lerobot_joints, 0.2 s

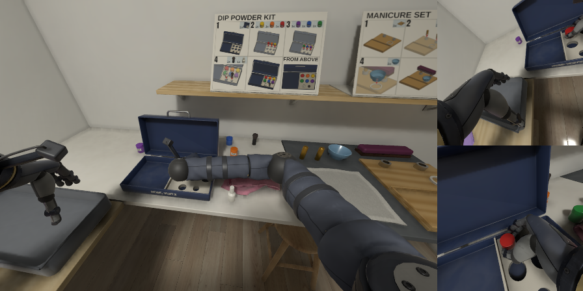R joints 75 25 -86 93 21 -91 153, 678 -110 43, 65 27 -71, 37 -93 -2, 31, tips 14 23 124, 24 69 126, 6 70 125, -10 43 56, -22 42 51. L joints 85 54 -59 123 67 -98 61, 491 205 194, 0 0 -100, -100 0 0, 96, tips 15 12 123, 21 -106 124, 4 -106 125, -13 -107 122, -28 -104 102. Torso joints 570. Base. Head -24 34. Camera 131 -36 500, 76 -33 -56, -40 -91 0
{"right_j1.pos": 74.6, "right_j2.pos": 25.2, "right_j3.pos": -86.4, "right_j4.pos": 93.0, "right_j5.pos": 21.0, "right_j6.pos": -90.7, "right_j7.pos": 152.9, "right_grip.pos": 33, "right_thumb_x.pos": 14.4, "right_thumb_y.pos": 23.3, "right_thumb_z.pos": 124.3, "right_index_x.pos": 23.6, "right_index_y.pos": 69.5, "right_index_z.pos": 125.6, "right_middle_x.pos": 6.3, "right_middle_y.pos": 70.1, "right_middle_z.pos": 125.3, "right_ring_x.pos": -9.9, "right_ring_y.pos": 43.5, "right_ring_z.pos": 55.6, "right_little_x.pos": -22.1, "right_little_y.pos": 42.0, "right_little_z.pos": 50.7, "left_j1.pos": 84.7, "left_j2.pos": 53.8, "left_j3.pos": -59.3, "left_j4.pos": 123.5, "left_j5.pos": 67.3, "left_j6.pos": -98.3, "left_j7.pos": 61.4, "left_grip.pos": 100, "left_thumb_x.pos": 15.1, "left_thumb_y.pos": 12.0, "left_thumb_z.pos": 123.1, "left_index_x.pos": 21.1, "left_index_y.pos": -105.7, "left_index_z.pos": 124.2, "left_middle_x.pos": 4.0, "left_middle_y.pos": -106.2, "left_middle_z.pos": 125.3, "left_ring_x.pos": -12.5, "left_ring_y.pos": -106.9, "left_ring_z.pos": 121.5, "left_little_x.pos": -28.1, "left_little_y.pos": -104.4, "left_little_z.pos": 102.2, "t1.pos": 569.8, "forward.pos": 0.0, "left.pos": 0.0, "turn_left.pos": 0.0, "pan.pos": -23.8, "tilt.pos": 34.0}

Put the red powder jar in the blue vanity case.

{"right_j1.pos": 74.5, "right_j2.pos": 25.2, "right_j3.pos": -86.4, "right_j4.pos": 92.9, "right_j5.pos": 21.1, "right_j6.pos": -90.6, "right_j7.pos": 152.9, "right_grip.pos": 18, "right_thumb_x.pos": 15.1, "right_thumb_y.pos": 36.8, "right_thumb_z.pos": 121.4, "right_index_x.pos": 22.6, "right_index_y.pos": 62.3, "right_index_z.pos": 124.0, "right_middle_x.pos": 6.2, "right_middle_y.pos": 64.0, "right_middle_z.pos": 123.4, "right_ring_x.pos": -10.0, "right_ring_y.pos": 43.7, "right_ring_z.pos": 55.5, "right_little_x.pos": -21.8, "right_little_y.pos": 42.0, "right_little_z.pos": 50.6, "left_j1.pos": 84.7, "left_j2.pos": 53.7, "left_j3.pos": -59.3, "left_j4.pos": 123.4, "left_j5.pos": 67.3, "left_j6.pos": -98.3, "left_j7.pos": 61.4, "left_grip.pos": 100, "left_thumb_x.pos": 15.1, "left_thumb_y.pos": 12.0, "left_thumb_z.pos": 123.1, "left_index_x.pos": 21.1, "left_index_y.pos": -105.7, "left_index_z.pos": 124.2, "left_middle_x.pos": 4.0, "left_middle_y.pos": -106.2, "left_middle_z.pos": 125.3, "left_ring_x.pos": -12.5, "left_ring_y.pos": -106.9, "left_ring_z.pos": 121.5, "left_little_x.pos": -28.1, "left_little_y.pos": -104.4, "left_little_z.pos": 102.2, "t1.pos": 569.8, "forward.pos": 0.0, "left.pos": 0.0, "turn_left.pos": 0.0, "pan.pos": -23.7, "tilt.pos": 33.9}
